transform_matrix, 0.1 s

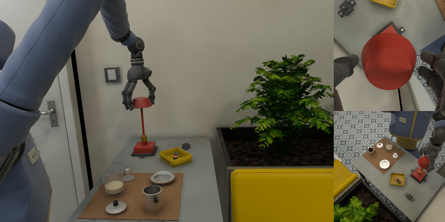R 597 198 1067, 0 0 -100, -93 -36 0, 110, tips 0 -67 177, 15 65 178, -15 65 178. Base. Camera 297 -928 1279, 35 91 -22, 93 -37 -6
matrix: 0.363 -0.932 0.005 0.597 -0.932 -0.363 0.001 0.198 0.001 -0.004 -1.000 1.067; gripper: 0.110; thumb: 0.000 -0.067 0.177; index: 0.015 0.065 0.178; middle: -0.015 0.065 0.178
base: 0.000 0.000 0.000

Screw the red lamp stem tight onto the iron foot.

matrix: 0.734 -0.679 0.007 0.597 -0.679 -0.734 0.005 0.199 0.002 -0.008 -1.000 1.067; index: 0.015 0.066 0.178; middle: -0.015 0.066 0.178
